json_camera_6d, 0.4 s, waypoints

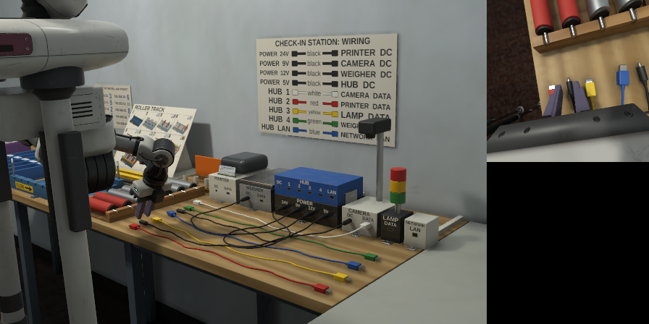R -296 151 1652, -33 79 52, 69 -17 70, 21. Base. Camera 523, -4 -98 -21
{"arm": {"position": [-0.296, 0.151, 1.652], "rotation": [-0.643, -0.594, 0.483, 0.689, -0.173, 0.704], "gripper": 0.021}, "base": [0.000, 0.000, 0.000]}

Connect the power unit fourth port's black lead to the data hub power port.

{"arm": {"position": [-0.292, 0.177, 1.656], "rotation": [-0.638, -0.596, 0.487, 0.695, -0.173, 0.698], "gripper": 0.021}, "base": [0.000, 0.000, 0.000]}
